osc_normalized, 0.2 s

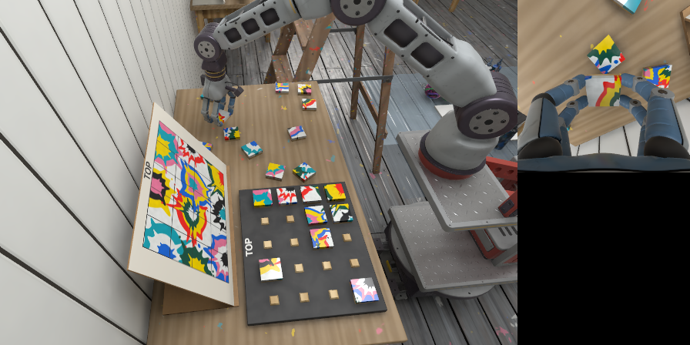R 954 -237 70, 1 0 -100, 55 83 1, 45, tips 18 -31 146, 18 30 146, -18 30 146, -18 -31 146. Camera 896 555 746, -5 -62 -78, -100 9 -1

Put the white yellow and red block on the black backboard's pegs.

[-0.147, 0.317, 0.013, 0.004, 0.011, -0.166, 0.52, 0.000, 0.000, 0.000, 0.000, 0.000, 0.000, 0.000, 0.000, 0.000, 0.000, 0.000, 0.000]
